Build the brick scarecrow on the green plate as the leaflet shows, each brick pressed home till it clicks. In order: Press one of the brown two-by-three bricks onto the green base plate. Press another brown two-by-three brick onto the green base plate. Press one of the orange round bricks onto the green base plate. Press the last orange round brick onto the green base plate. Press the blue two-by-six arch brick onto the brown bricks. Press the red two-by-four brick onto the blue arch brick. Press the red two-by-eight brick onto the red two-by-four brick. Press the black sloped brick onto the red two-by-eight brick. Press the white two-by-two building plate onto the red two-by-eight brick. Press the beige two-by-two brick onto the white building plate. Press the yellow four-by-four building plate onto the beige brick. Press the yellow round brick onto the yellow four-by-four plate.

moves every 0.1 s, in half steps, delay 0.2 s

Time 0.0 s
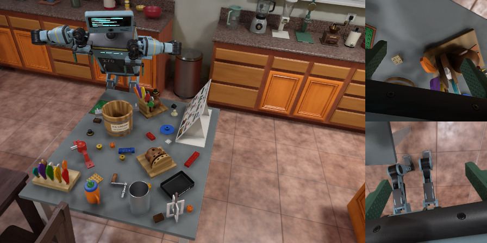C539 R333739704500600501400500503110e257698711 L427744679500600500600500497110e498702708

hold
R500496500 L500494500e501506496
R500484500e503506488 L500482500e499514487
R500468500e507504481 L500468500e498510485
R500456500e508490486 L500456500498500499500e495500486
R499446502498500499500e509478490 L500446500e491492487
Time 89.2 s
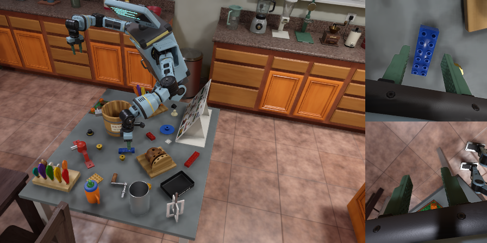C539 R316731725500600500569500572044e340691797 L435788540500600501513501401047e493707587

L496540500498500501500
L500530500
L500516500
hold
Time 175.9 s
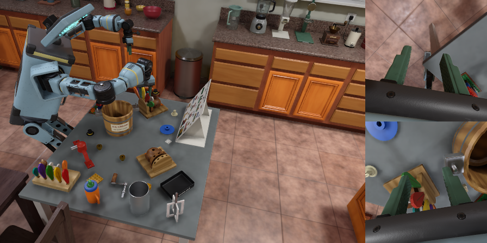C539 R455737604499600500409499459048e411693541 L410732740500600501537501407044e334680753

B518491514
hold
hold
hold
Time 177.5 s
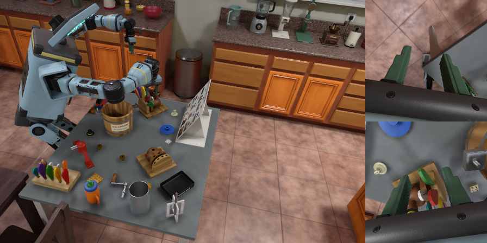C539 R465739608499600500409499460048e422694545 L413732745500600501541501409044e337680754

R536546449500534500500
R536548449500534498500
R536546449500534498500
R536546449500536500500
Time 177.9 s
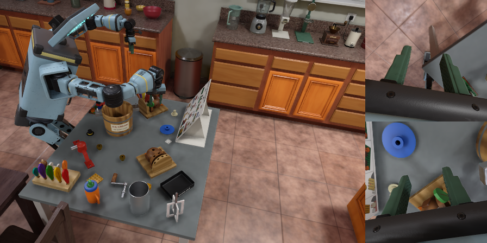C539 R472748598499600500402499482048e421698541 L413732745500600501541501409044e337680754

R537546451500536500500e497510496
R535546452500534498500
R535544452500534498500
R534548450500534500500
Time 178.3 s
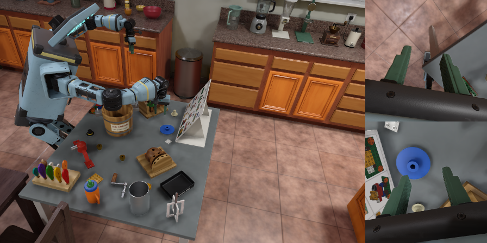C539 R481759587499600501400499509048e420702539 L413732745500600501541501409044e337680754

R535548454500534500500
R533550456500534498500
R531550456500534498500
R528550461500532500500
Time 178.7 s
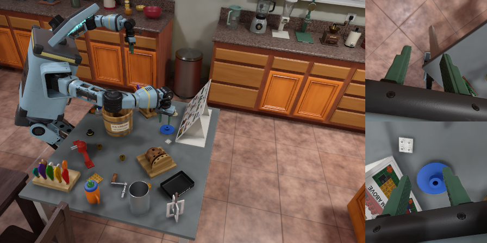C539 R488769577499600501406499535048e421706541 L413732745500600501541501409044e337680754

R523548468500530500500
R515542481500522498500
R507534491500514498500
R502520498
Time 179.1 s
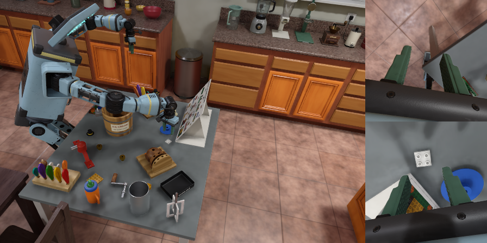C539 R495780568499600501418498557048e422712546 L413732745500600501541501409044e337680754

R502506498500502500500
R500500500
hold
R500502500
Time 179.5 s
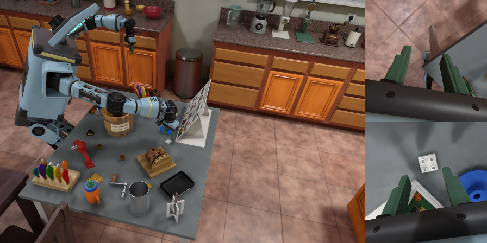C539 R496785567500600501421499562048e422714548 L413732745500600501541501409044e337680754

R501514504
R499530508
R499546508500500498500
R499552506
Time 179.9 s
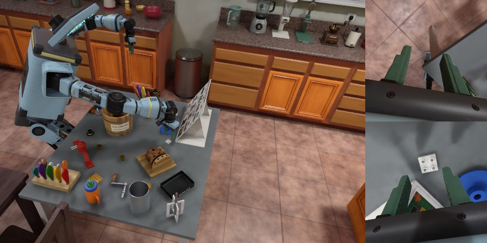C539 R496786567500600501421499562048e422715549 L413732745500600501541501409044e337680754

R499546504
R500534502
R500518500
hold
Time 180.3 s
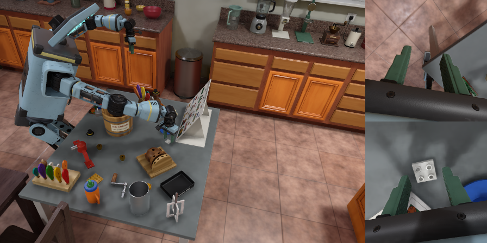C539 R495796569500600501421499562048e422720553 L413732745500600501541501409044e337680754

hold
R500498500500500500460
R502500500500500500460
R502500500500500500460
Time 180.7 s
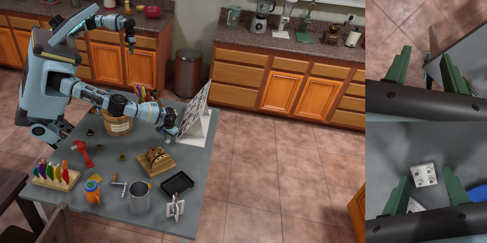C539 R495798569500600501422500562048e422721554 L413732745500600501541501409044e337680754

R500500500500500500469
hold
hold
R500484500500498500500
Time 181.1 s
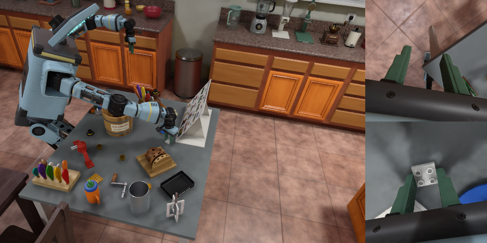C539 R495798569500600501422500562031e422721555 L413732745500600501541501409044e337680754

R498466502500492500500e500474476
R489454508500480500500
R478454516500470500500
R471454521500466500500
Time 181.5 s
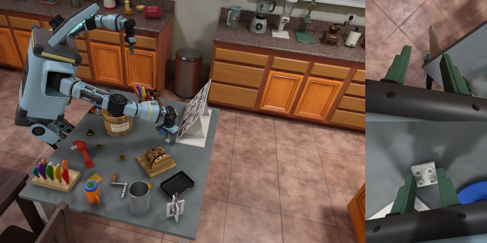C539 R495795569501600501420500560031e422719552 L413732745500600501541501409044e337680754

R468456526498464502500
R464458528498462502500
R462458529500462502500
R460458529500464502500
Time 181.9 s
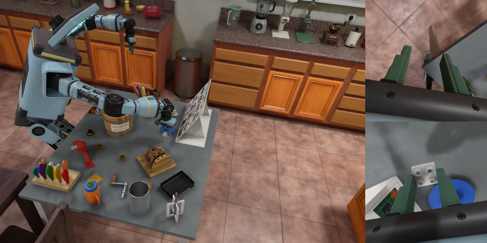C539 R489785573501600500408500538031e420713542 L413732745500600501541501409044e337680754

R460460531500464500500
R460460531500464500500e490476477
R459460531500462502500
R459460533500462502500
